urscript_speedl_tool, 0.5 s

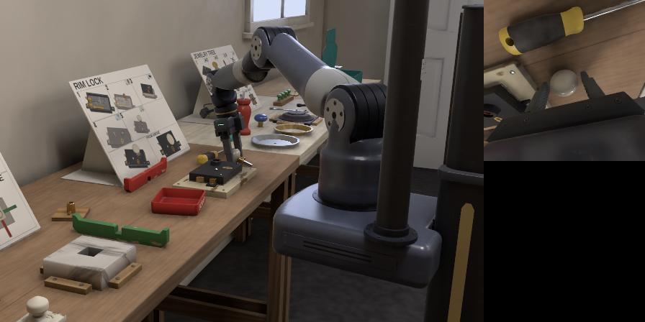R -11 479 1747, 20 98 -7, 34 0 94, 64. Base. Camera 1266, 1 27 96, 100 -2 0

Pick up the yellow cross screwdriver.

speedl(in_tool([-0.015, 0.000, -0.115, -0.15, -0.02, -0.99]), a=5)
rq_move(130)
set_base([0.000, 0.000, 0.000])
